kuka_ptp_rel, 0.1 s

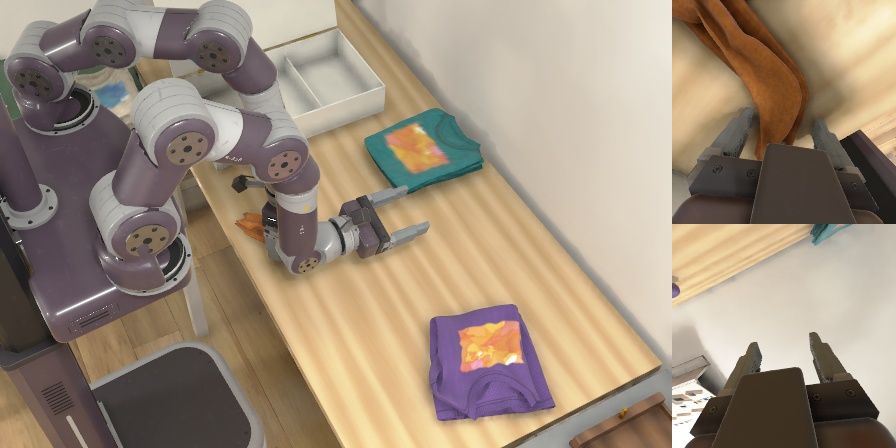R joints 5 30 84 66 -1 -86 -167, 526 -223 173, 99 -6 -8, 8 97 22, 70. L joints -39 61 15 93 0 11 -18, 360 -53 21, 0 0 -100, -85 -53 0, 86. Torso joints 780. Base. Camera -82 -970 1313, 33 54 -78, 85 -52 0

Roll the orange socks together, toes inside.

R: PTP_REL {A1 0.04, A2 0.76, A3 0.08, A4 -0.78, A5 0.16, A6 -1.05, A7 -0.04}
L: PTP_REL {A1 -0.02, A2 0.36, A3 0.03, A4 -0.32, A5 0.00, A6 -0.07, A7 0.03}
